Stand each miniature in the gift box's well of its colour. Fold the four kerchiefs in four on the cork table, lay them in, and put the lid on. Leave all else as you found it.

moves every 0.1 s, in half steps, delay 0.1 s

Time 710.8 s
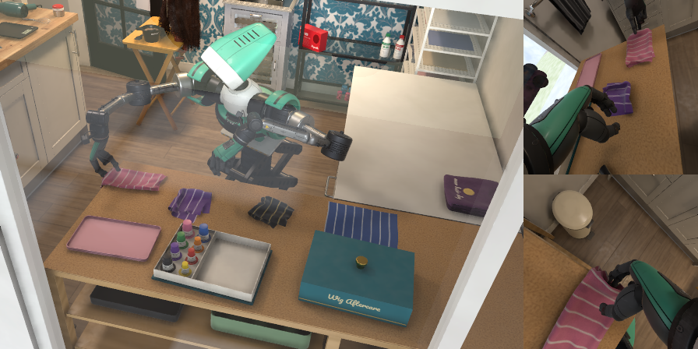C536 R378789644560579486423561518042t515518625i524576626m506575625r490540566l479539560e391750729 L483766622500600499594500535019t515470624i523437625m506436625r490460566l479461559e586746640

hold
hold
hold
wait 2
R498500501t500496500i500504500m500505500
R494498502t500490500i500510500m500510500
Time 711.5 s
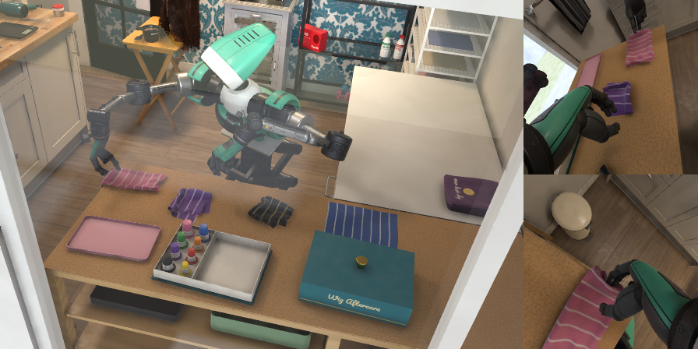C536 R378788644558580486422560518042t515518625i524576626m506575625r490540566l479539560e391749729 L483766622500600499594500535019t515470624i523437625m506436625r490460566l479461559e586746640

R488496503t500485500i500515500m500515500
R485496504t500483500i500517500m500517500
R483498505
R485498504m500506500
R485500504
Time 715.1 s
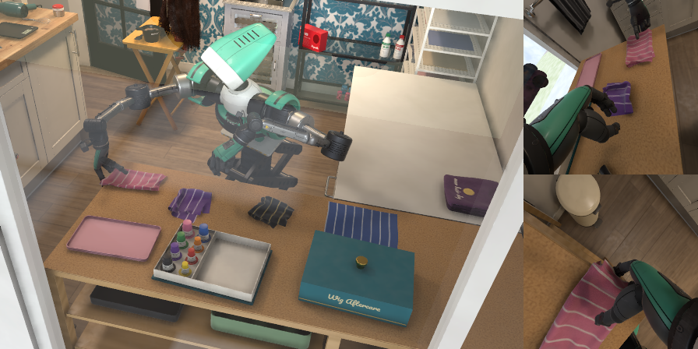C536 R382797645571568483433573515084t514497625i524597626m506597625r490540566l479539560e390756732 L483766622500600499594500535019t515470624i523437625m506436625r490460566l479461559e586746640

R494478502
R498478501501500502500
R500478500501500504500
R500478500501500504500
R501482502
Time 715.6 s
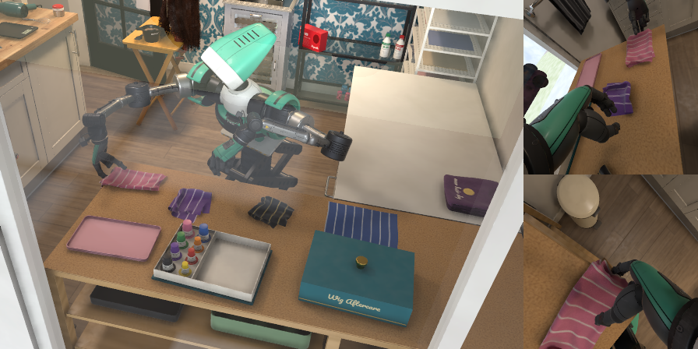C536 R381792645570569483432572515084t514497625i524597626m506597625r490540566l479539560e390753731 L483766622500600499594500535019t515470624i523437625m506436625r490460566l479461559e586746640

R501486502501500502500
R500490500501500502500
hold
hold
R501498502
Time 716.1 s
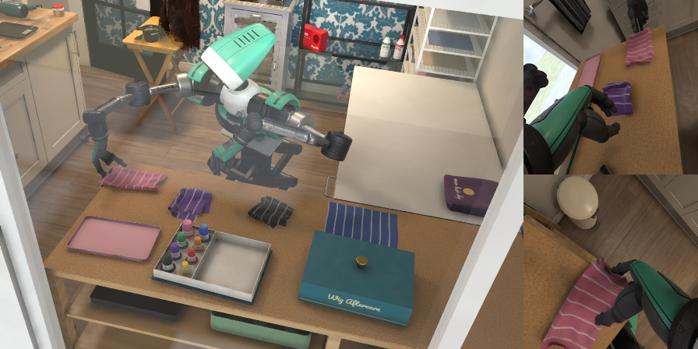C536 R381789645569571484431571516084t514497625i524597626m506597625r490540566l479539560e390752731 L483766622500600499594500535019t515470624i523437625m506436625r490460566l479461559e586746640

hold
hold
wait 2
R498498501501500502500t501503500i500497500m500495500
R496494501501500504500t501509500i500491500m500490500
R496492501502500508500t500510500i500490500m500488500
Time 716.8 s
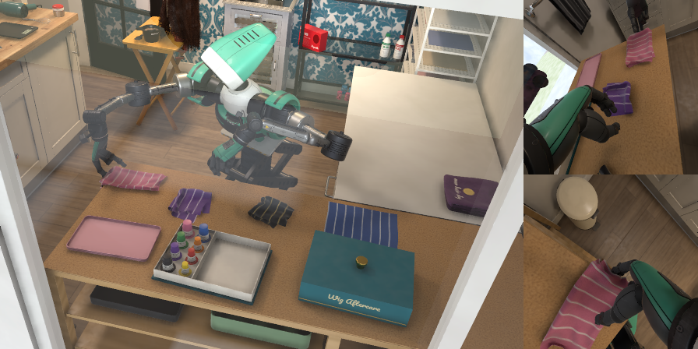C536 R381789646569571484431570516080t515499625i524595626m506594625r490540566l479539560e390752731 L483766622500600499594500535019t515470624i523437625m506436625r490460566l479461559e586746640

R496492501503500510500t500510500i500490500m500488500
R496492501503500510500t500509500i500491500m500495500
R496490501503500510500t500502500i500497500m500495500
R496492501503500510500t500502500i500496500
R496492501503500510500t500502500
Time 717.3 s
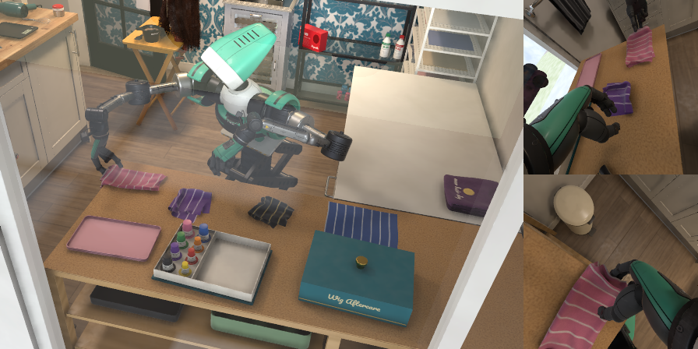C536 R380787646563576485426564518055t515511625i524582626m506581626r490540566l479539559e390750730 L483766622500600499594500535019t515470624i523437625m506436625r490460566l479461559e586746640

R499492502
R502490501t500501499i500499499m500498499
Rt500506499i500496499m500495499r500500499l500500499
Rt500501500i500501500m499500500r499500500l500500501
Ri500501500m500502500r499500500l500500501
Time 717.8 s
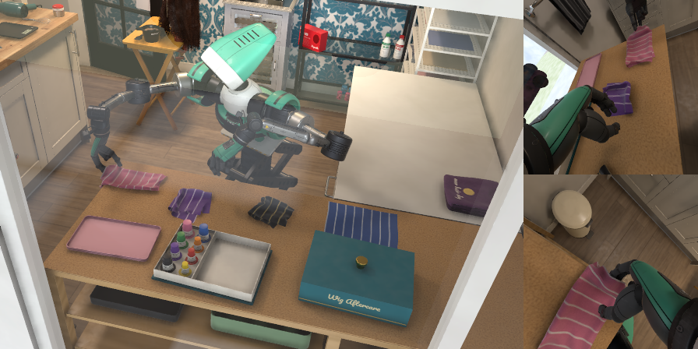C536 R379786646560579486423562518046t515516624i524577625m506577625r490540566l479539559e391749730 L483766622500600499594500535019t515470624i523437625m506436625r490460566l479461559e586746640

Rr500500501
hold
hold
R494500502499500498500t500494500i500506500m500505500
R490502503499500496500t500489499i500511500m500511500l500500499
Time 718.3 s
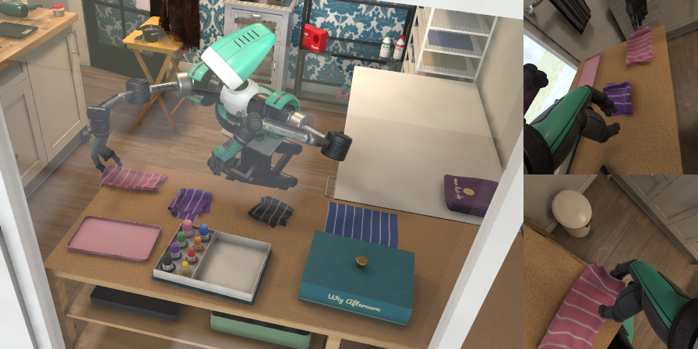C536 R379786646560579486424562518050t515514625i524579625m506580625r490540567l479539560e391749730 L483766622500600499594500535019t515470624i523437625m506436625r490460566l479461559e586746640

R483506505498500494500t500484499i500516500m500515500r500500499
R481508505498500492500t500483500i500516500m500516500
R479510506497500490500m500511500
R481512505497500488500i500505500
R481516505497500488500
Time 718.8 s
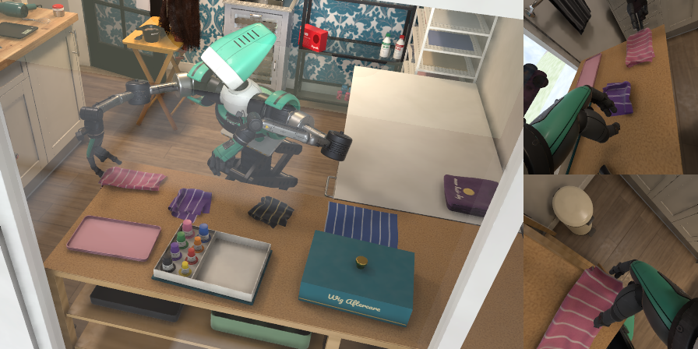C536 R375788647565574485428567517093t515493624i524601625m506600625r490540566l478539559e391750730 L483766622500600499594500535019t515470624i523437625m506436625r490460566l479461559e586746640

R485518504497500488500
R488520503497500488500
R490520503497500490500
R494522502498500492500
R498522501498500492500
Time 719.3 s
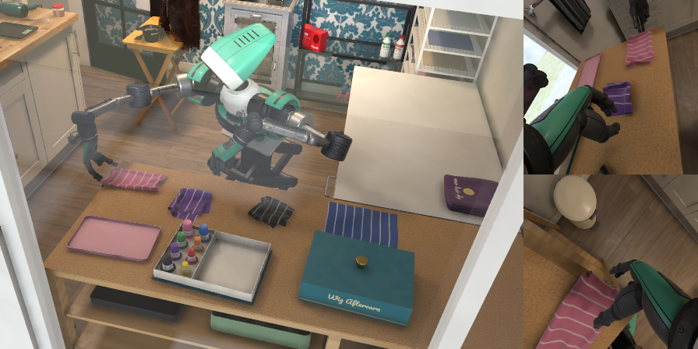C536 R372792648572567483435574515094t515492624i524601625m506601625r490540566l478539559e391752729 L483766622500600499594500535019t515470624i523437625m506436625r490460566l479461559e586746640

R502522499498500492500
R504522499498500494500
R506520498499500496500
R504518501499500496500
R502512501
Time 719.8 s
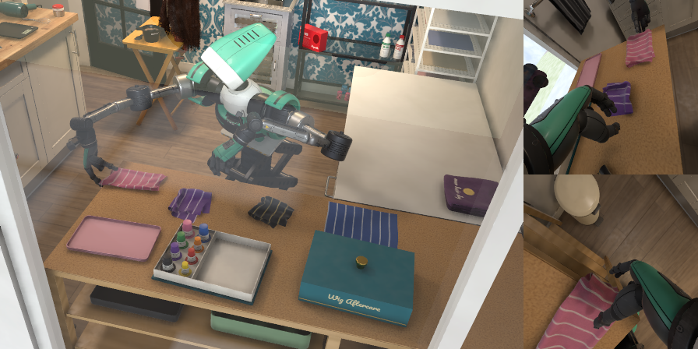C536 R373798647576563482439578514094t515492624i524601625m506601625r490540566l478539559e392755728 L483766622500600499594500535019t515470624i523437625m506436625r490460566l479461559e586746640

R502508499499502498500
hold
hold
hold
R502504501499500498500
R506508500498500494500
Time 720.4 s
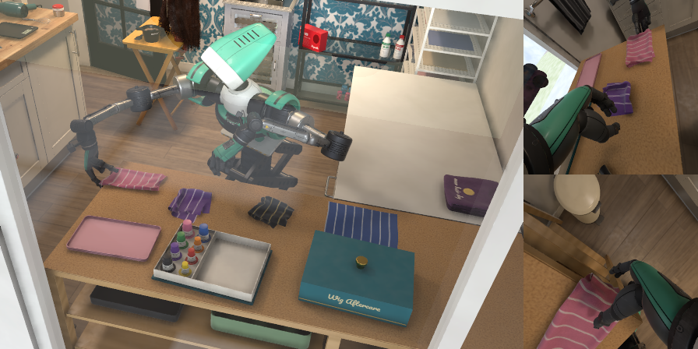C536 R373799647577562482440579514094t515492624i524601625m506601625r490540566l478539559e392757729 L483766622500600499594500535019t515470624i523437625m506436625r490460566l479461559e586746640

R512508499
R515506496499500496500
R520504497
R522502496
R522498496e496498507
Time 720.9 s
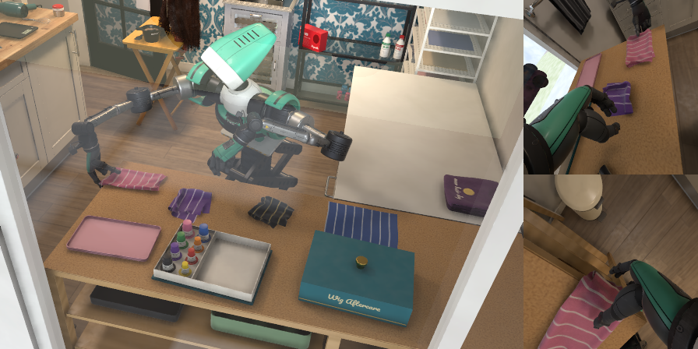C536 R376801647578559481443581514094t515492624i524601625m506601625r490540566l478539559e391759729 L483766622500600499594500535019t515470624i523437625m506436625r490460566l479461559e586746640

R522498496
R522498496
R522498496
R515490496
R510484497
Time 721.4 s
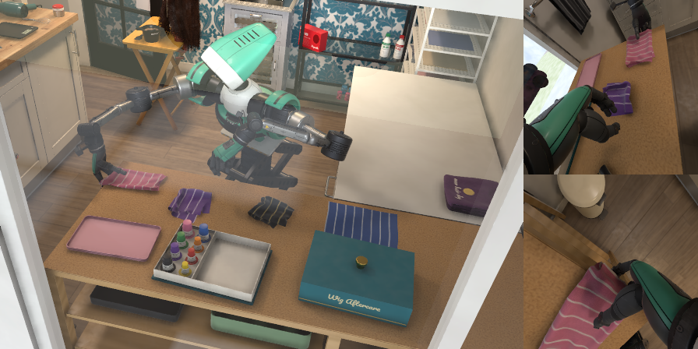C536 R382801645578559481442581514094t515492624i524601625m506601625r490540566l478539559e390759731 L483766622500600499594500535019t515470624i523437625m506436625r490460566l479461559e586746640

R508478498r500500501
R504476499
R500476500
R496478501
R490482503501500502500
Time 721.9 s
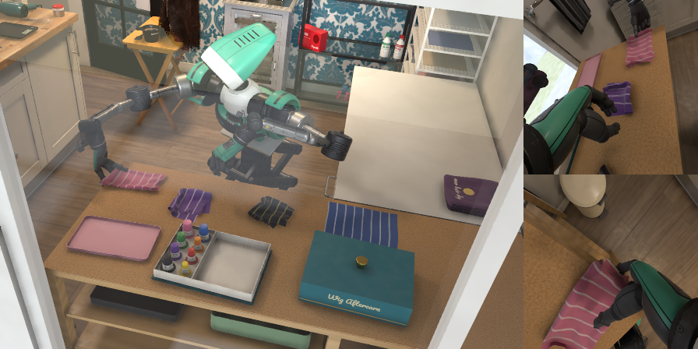C536 R383796645578559481442581513094t515492624i524601625m506601625r490540566l478539559e390757731 L483766622500600499594500535019t515470624i523437625m506436625r490460566l479461559e586746640

R487484504501500504500
R487482504502500508500
R492480502503500510500
R498480501503500510500
R502482501502500508500
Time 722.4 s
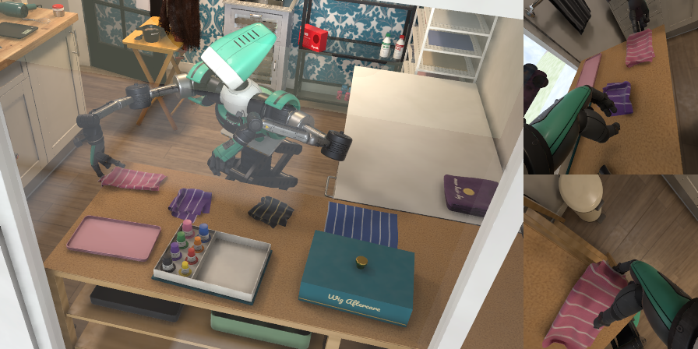C536 R380792646576563482439578515094t515492624i524601625m506601625r490540566l478539559e391754730 L483766622500600499594500535019t515470624i523437625m506436625r490460566l479461559e586746640

R504484501502500506500
R502490499502500506500
R500494500
hold
hold
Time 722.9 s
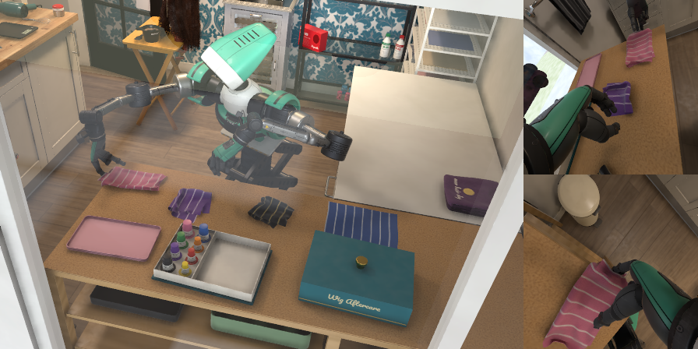C536 R380789646572567483435574516094t515492624i524601625m506601625r490540566l478539559e391753730 L483766622500600499594500535019t515470624i523437625m506436625r490460566l479461559e586746640

hold
R500498500501500504500t500505500i500494500m500494500
R500498500500500508500t500511500i500489500m500488500
R500494500501498510500t500511500i500489500m500488500
R499492502503500510500t500510499i500489499m500488500
R499492502503500510500t500511500i500489500m500489500
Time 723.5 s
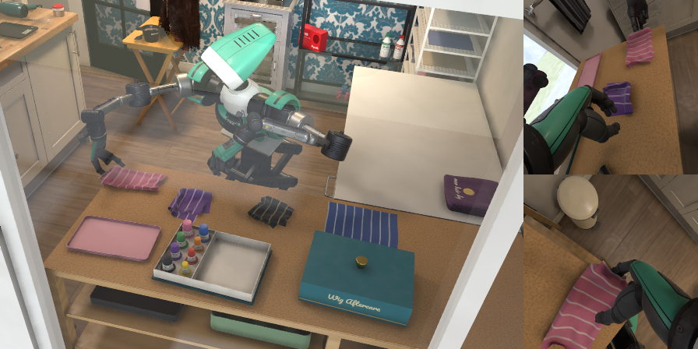C536 R380789646569570483432571516073t515502625i524591626m506591625r490540566l478539559e390752730 L483766622500600499594500535019t515470624i523437625m506436625r490460566l479461559e586746640

R498494501503500510500t500505500i500495500m500495500
R496494501503500510500t500505500i500495500m500496500
R498494501503500510500t500503500
R501496502503500510500t500499500i500499500m500499500
R502496499502500508500t500505500i500497500m500497500r500500499
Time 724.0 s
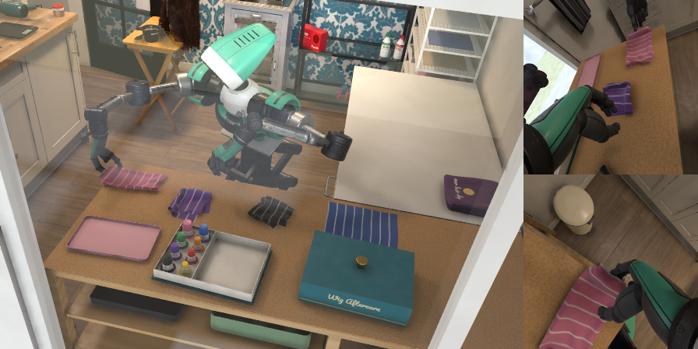C536 R379787646563576485426565518053t515512624i524580625m506580625r490540566l478539559e391750730 L483766622500600499594500535019t515470624i523437625m506436625r490460566l479461559e586746640

R502498499502500506500t500502500i500499500m500499500r500500499
R504498499t500505500i500498500m500498500
Rt500499500i500501500m500501500r500500501
Rt500499500
hold
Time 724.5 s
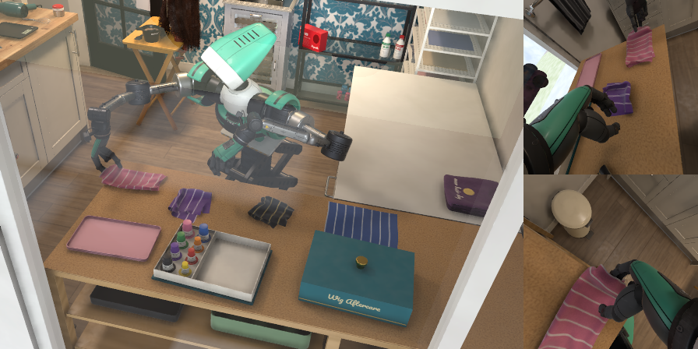C536 R380787646560579486423561518049t515515625i524579625m506579625r490540566l478539559e391750730 L483766622500600499594500535019t515470624i523437625m506436625r490460566l479461559e586746640

hold
R498500501t500503500i500497500m500497500
R498502501499500502500t500505500i500495500m500495500
R498502501499500504500t500505500i500495500m500495500e497494505
R499502502502500506500t500505500i500495500m500495500
R497502503t500504500i500495500m500495500
R498504501501500504500t500504500i500495500m500495500
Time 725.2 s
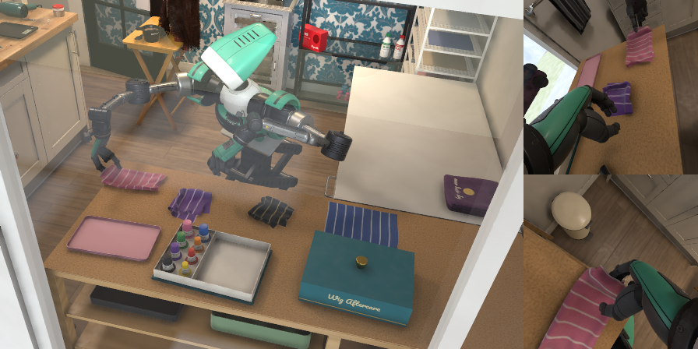C536 R379787646558580486422560518039t515519625i524573625m506574625r490540566l478539559e390749731 L483766622500600499594500535019t515470624i523437625m506436625r490460566l479461559e586746640

R498504501501500504500t500504500i500495500m500495500
R498504501501500504500t500505500i500495500m500495500
R496502501501500504500t500505500i500495500m500495500
R496502501501500504500t500505500i500495500m500495500
R496502501501500504500t500505500i500495500m500495500
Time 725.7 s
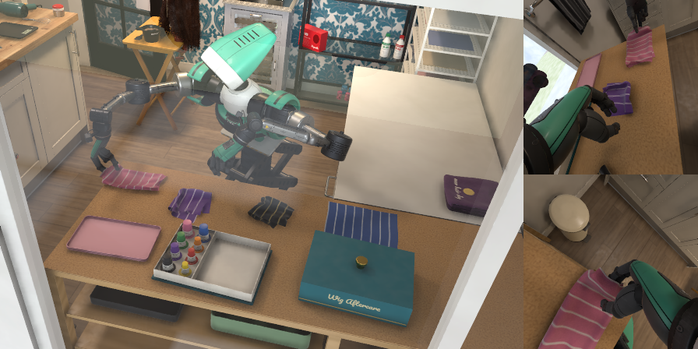C536 R378789646556582487420557519024t515526625i524565625m506566625r490540566l478539559e390749731 L483766622500600499594500535019t515470624i523437625m506436625r490460566l479461559e586746640

R499502502501500504500t500505500i500495500m500495500
R499502502501500504500t499505500i500495500m500495500
R498502501501500504500t499505500i500495500m500495500
R496502501501500504500t500505500i500495500m500495500
R496502501499500504500t500506500i500495500m500495500
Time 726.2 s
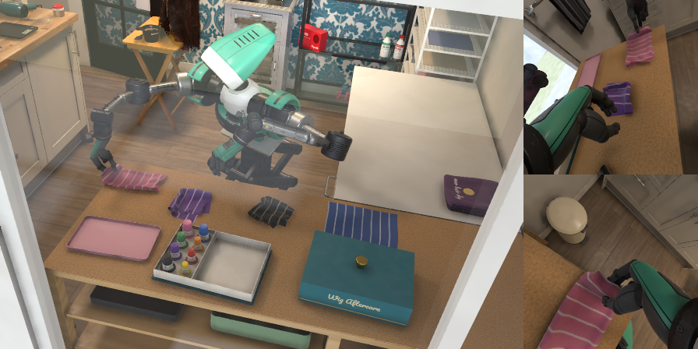C536 R377789646553584488418554520009t515534625i524558626m506558625r490540566l478539559e390749731 L483766622500600499594500535019t515470624i523437625m506436625r490460566l479461559e586746640

R496502501499500504500t500506500i500494500m500495500
R496502501501500504500t500506500i500494500m500495500
R498502501501500504500t500507500i500493499m500494500
R499502502501500504500t500509499m500494499
Rt501510497i498494498m499495497r500500499
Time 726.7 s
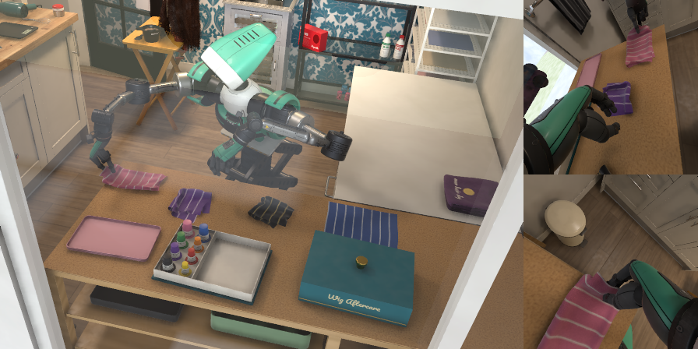C536 R376790646550586488416551520000t515537626i525551626m507553627r490540566l478539559e390749731 L483766622500600499594500535019t515470624i523437625m506436625r490460566l479461559e586746640

Rt502519494i496491497m499490495r500500497l501500498
Rt502527490i495487495m498486493
Rt503529490i495486495m498486493r500500497l501501497
Rr500500497
Rt505528490r500500497l501500498
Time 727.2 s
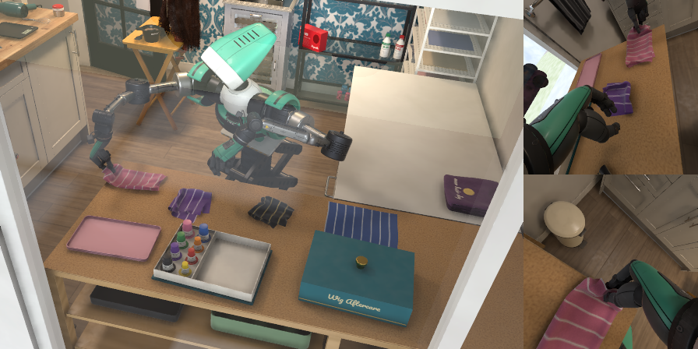C536 R376791647549586488416550520000t512539626i524550626m503552627r490540563l479539557e390749731 L483766622500600499594500535019t515470624i523437625m506436625r490460566l479461559e586746640

Rr500500497l500500498
Rr500500497l500500498
R500496500501500502500l500500498
R498490501501500504500r500501497l500501498
R498482501502500506500l500501498
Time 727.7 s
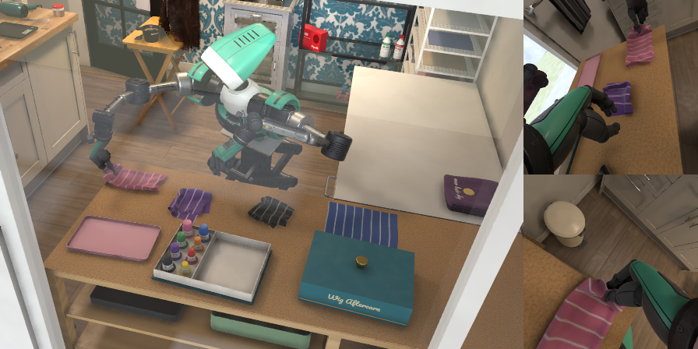C536 R376790647549587488416550520000t511539626i522551626m501551627r490540559l479540554e390749731 L483766622500600499594500535019t515470624i523437625m506436625r490460566l479461559e586746640

R496476501502500506500
R496474501502500508500r500501499l500501499
R494474502502500508500
R494474502502500508500r499501499
R494472502502500508500r499501499
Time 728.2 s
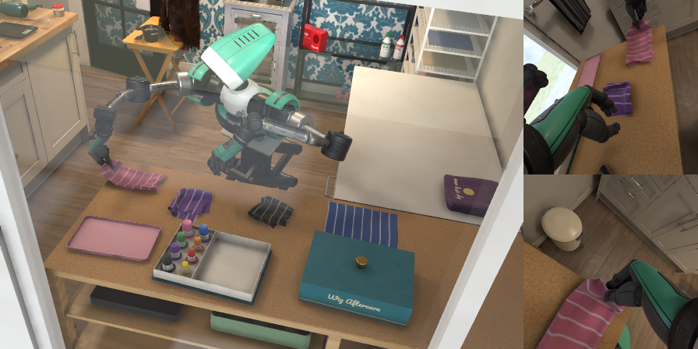C536 R375785647544589490413545521000t511539626i522551626m501551627r490541557l478541551e391747730 L483766622500600499594500535019t515470624i523437625m506436625r490460566l479461559e586746640

R496474501503500510500
R496476501502500508500r500501499
R498480501500500506500
R498486501499500504500
R499492502
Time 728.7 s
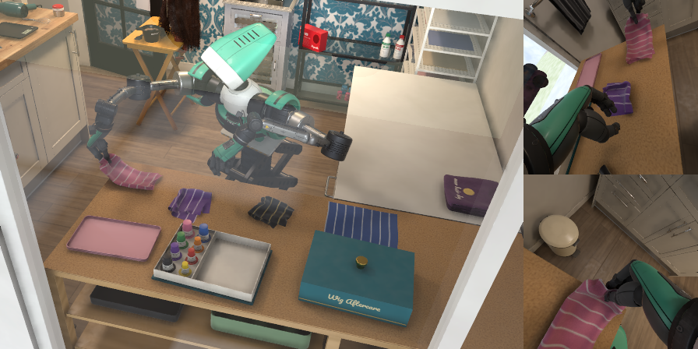C536 R374779647538592491410539521000t511539626i522551626m501551627r490543556l478542551e392743729 L483766622500600499594500535019t515470624i523437625m506436625r490460566l479461559e586746640

hold
hold
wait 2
R492500502501500502500
R482500503501500504500
R472502506502500506500
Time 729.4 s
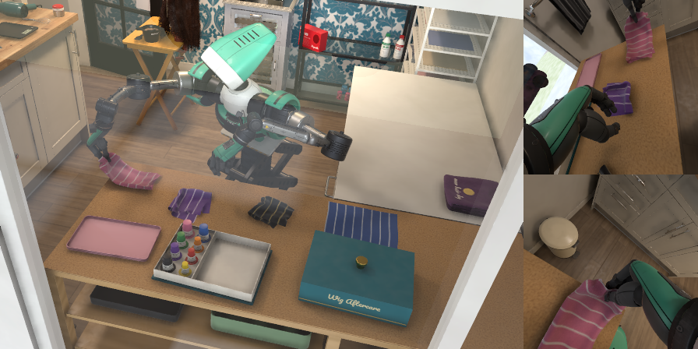C536 R373779647536593491410538521000t511539626i522551626m501551627r490543556l478542551e391743730 L483766622500600499594500535019t515470624i523437625m506436625r490460566l479461559e586746640

R466502505502500506500
R460502507502500506500
R460502507502500506500e502492499
R463504508502500508500
R462502506502500508500
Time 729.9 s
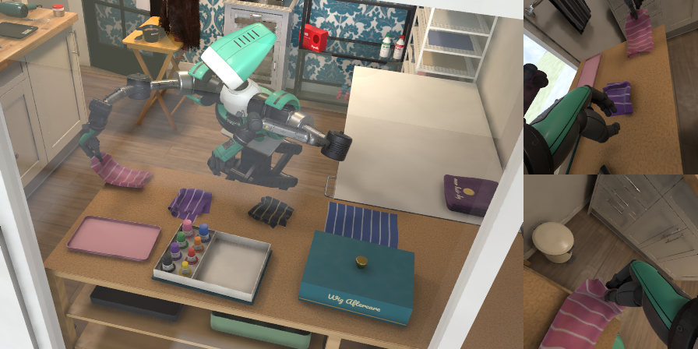C536 R364779649532594493408533522000t511539626i522551626m501551627r490543556l478542551e392743729 L483766622500600499594500535019t515470624i523437625m506436625r490460566l479461559e586746640

R466502505502500506500
R469502507500500506500
R476502504
R483500505501500504500
hold
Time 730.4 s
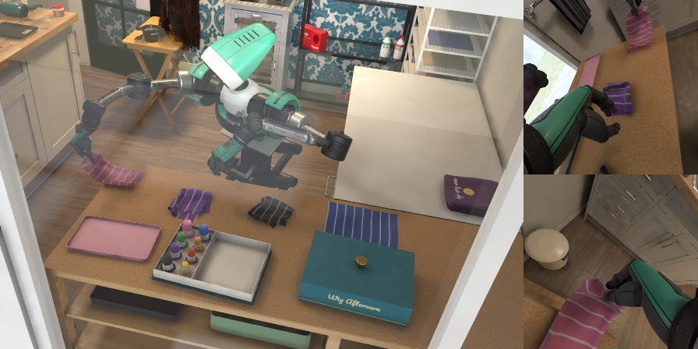C536 R356780650528596493407528522000t511540626i522551626m501551627r490543556l478542551e392742729 L483766622500600499594500535019t515470624i523437625m506436625r490460566l479461559e586746640

hold
hold
R500500500
hold
R504496499501500502500
R510490499500500506500
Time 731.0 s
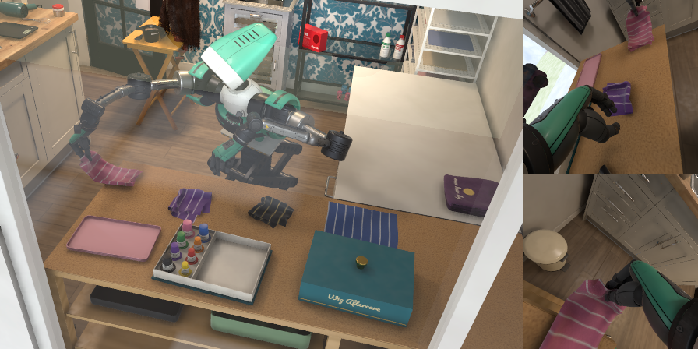C536 R355780650527596494406527522000t511540626i522551626m501551627r490543556l478542551e392742729 L483766622500600499594500535019t515470624i523437625m506436625r490460566l479461559e586746640

R518482499501498512500
R525476499504498515500
R530472496505498517500
R536474494505498519500
R536478494504498522500
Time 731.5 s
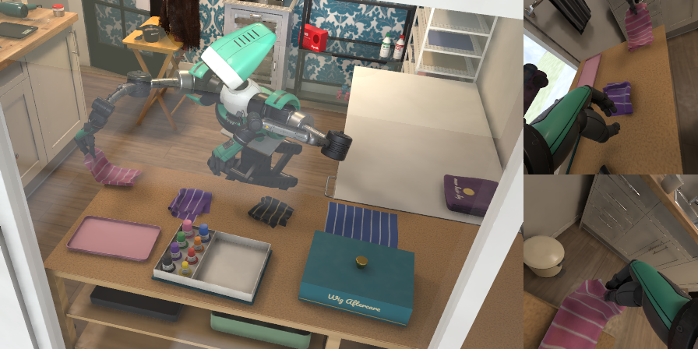C536 R360775650515599496404516521000t511540626i522551626m501551627r490543556l478542551e392740730 L483766622500600499594500535019t515470624i523437625m506436625r490460566l479461559e586746640

R538482496504498522500
R540484495504498522500e505484496
R543488496506498521500
R543496496506498521500
R542502495506498521500
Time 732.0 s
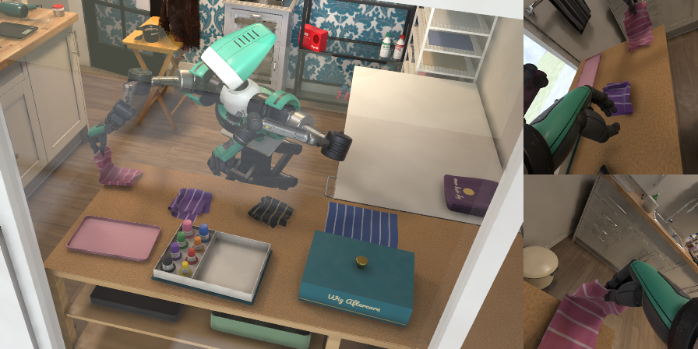C536 R369772649496600500402496520000t512540626i522551626m501551627r490543556l478542551e393737729 L483766622500600499594500535019t515470624i523437625m506436625r490460566l479461559e586746640

R540508495504498522500e513482486
R540514495504498522500e515476487
R536518496503498520500e517476485
R536522496505498517500e519480480
R534522497505500517500e522478481
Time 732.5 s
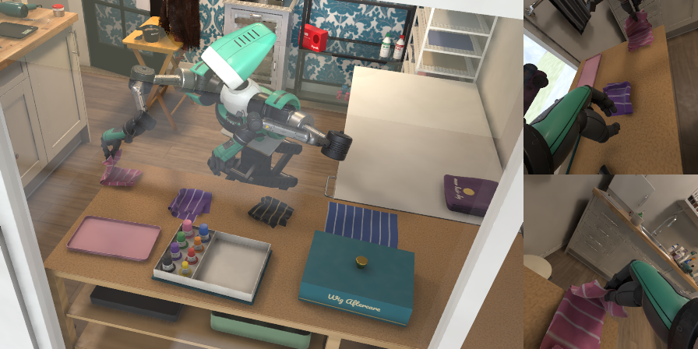C536 R378775648477597504404477518000t512540626i522551626m501551627r490543556l478542551e396733726 L483766622500600499594500535019t515470624i523437625m506436625r490460566l479461559e586746640

R536522496504500515500e523482479
R534522497504500513500e524482481
R532524497504500513500e527482478
R531526498503500512500e529480477
R531526498503500512500e527488478
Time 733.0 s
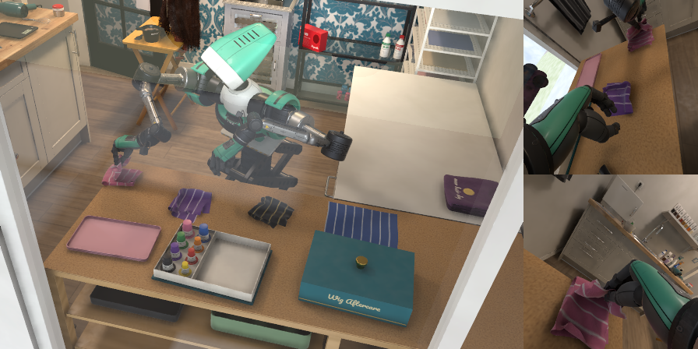C536 R386781647464593507408464517000t512540626i522551626m501551627r490543556l478542551e402729721 L483766622500600499594500535019t515470624i523437625m506436625r490460566l479461559e586746640

R531524498501500512500
R528522496501500510500
R522520498502500508500
R514512498502500506500
R510506499
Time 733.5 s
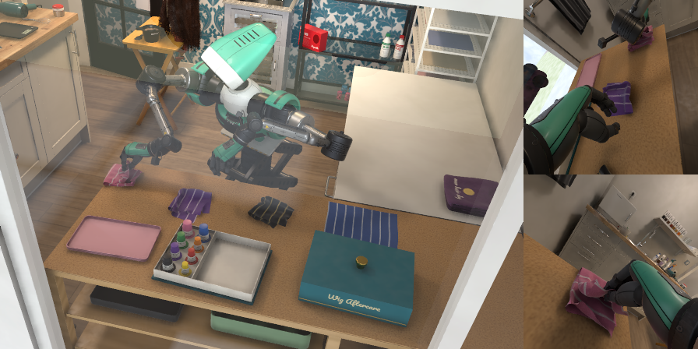C536 R392786646456590508412456516000t512540626i522551626m501551627r490543556l478542551e407729715 L483766622500600499594500535019t515470624i523437625m506436625r490460566l479461559e586746640

hold
hold
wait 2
R502502501
R506502500
R510504499
